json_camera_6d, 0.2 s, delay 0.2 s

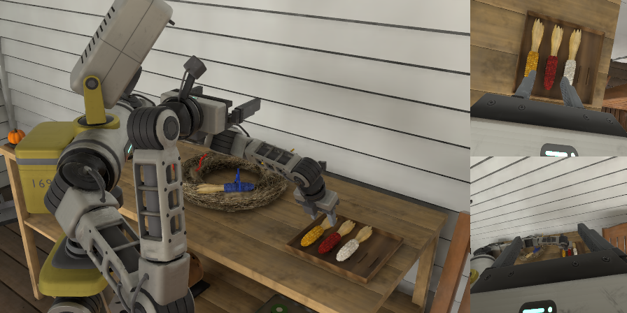R -18 -104 904, 49 -30 82, 87 24 -43, 110. L 249 173 1417, 32 64 70, 77 25 -59, 50. Base. Camera 864, 0 -91 -42
{"right": {"position": [-0.018, -0.104, 0.904], "rotation": [0.067, -0.923, -0.379, 0.871, 0.240, -0.429], "gripper": 0.110}, "left": {"position": [0.249, 0.173, 1.417], "rotation": [0.552, -0.726, 0.411, 0.768, 0.250, -0.589], "gripper": 0.050}, "base": [0.000, 0.000, 0.000]}

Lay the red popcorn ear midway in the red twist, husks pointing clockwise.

{"right": {"position": [-0.018, -0.105, 0.905], "rotation": [0.067, -0.923, -0.380, 0.871, 0.239, -0.429], "gripper": 0.110}, "left": {"position": [0.257, 0.202, 1.423], "rotation": [0.543, -0.737, 0.402, 0.779, 0.264, -0.568], "gripper": 0.050}, "base": [0.000, 0.000, 0.000]}
